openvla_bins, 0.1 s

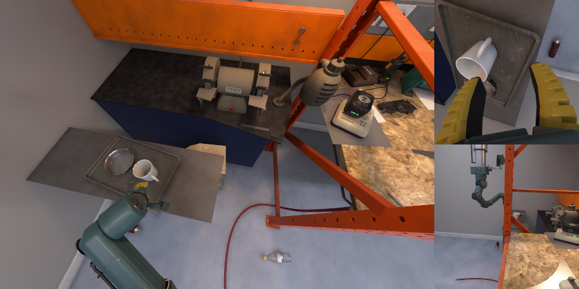R -279 196 560, -28 14 95, 11 99 -12, 61. Base. Head 10 62. Camera 772, 0 -47 -88

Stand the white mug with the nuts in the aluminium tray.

done
